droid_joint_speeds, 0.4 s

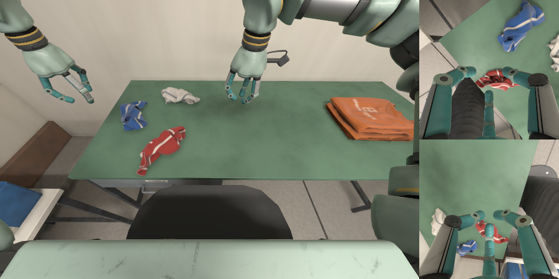R joints 115 28 -95 99 -107 109 62, 491 -97 1089, 9 3 -100, -89 45 -7, 20, tips 0 -18 147, 16 9 146, -15 9 146. L joints 123 60 -108 90 -118 119 -14, 497 422 1088, 10 1 -99, 99 -3 10, 55, tips 0 35 147, 31 -18 147, -31 -18 147. Torso joints 336. Base. Head 0 52. Camera 100 4 1363, 61 0 -79, 0 -100 0

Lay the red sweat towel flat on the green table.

[0.00, 0.01, 0.00, 0.01, 0.00, 0.00, 0.00, 0.86, 0.000, 0.000, 0.000, 0.000, 0.000, 0.000, 0.000, 0.000, 0.000, 0.00, 0.00, 0.00, 0.01, 0.00, 0.00, 0.01, 0.61, 0.000, 0.000, 0.000, 0.000, 0.000, 0.000, 0.000, 0.000, 0.000, 0.000, 0.001, 0.191, -0.001, 0.00, 0.00]
